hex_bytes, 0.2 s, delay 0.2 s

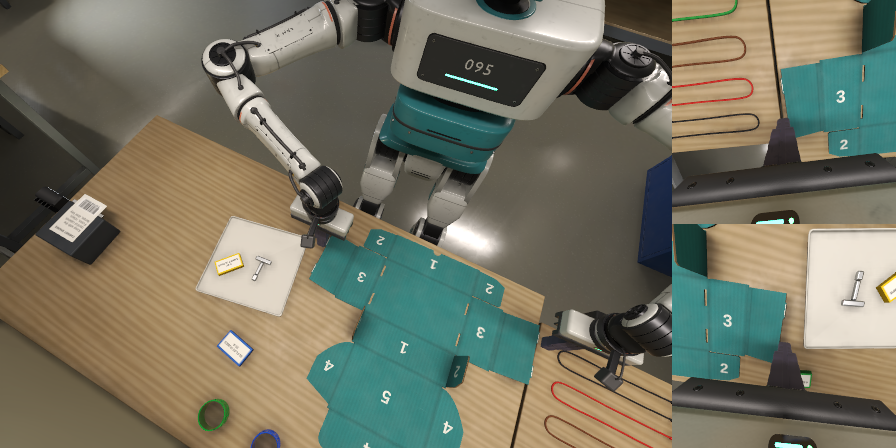R -12 748 302, 0 100 0, -90 0 43, 0. L 504 749 58, 1 100 0, -90 1 43, 0. Base. Camera 809, 3 91 42, 100 -3 0

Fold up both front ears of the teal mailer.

6B365589A800800800FF46B49A789C800800800FFF800800800
